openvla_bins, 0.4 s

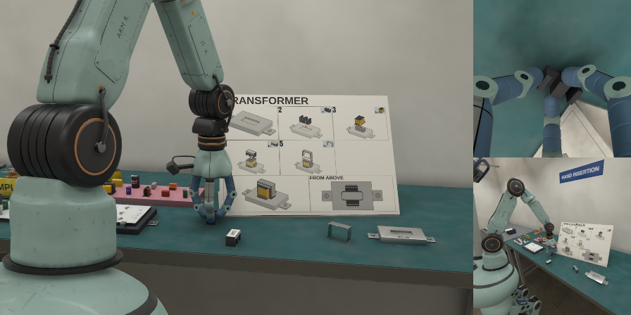R -55 124 1150, -1 97 24, 6 -24 97, 22, tips 0 -18 146, 16 10 146, -16 9 146. Base. Camera 412, 1 -97 -23

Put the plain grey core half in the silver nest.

128 111 124 128 128 128 11 128 129 128 127 127 128 129 128 128 128 128 128
